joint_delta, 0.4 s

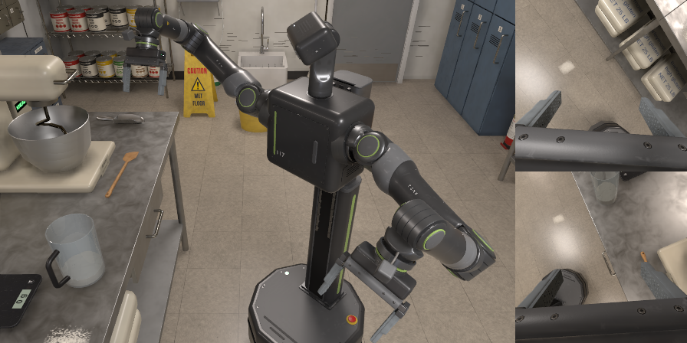R joints 35 113 107 -54 86 1, 404 -402 398, 41 25 -88, 45 -89 -5, 110. L joints 43 71 93 -96 104 24, 543 460 274, 42 -22 -88, 3 -97 26, 110. Torso joints 710. Camera 1003 675 915, -59 -58 -57, -70 71 0

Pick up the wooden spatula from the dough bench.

R306380381424385216500 L498502502502498501500
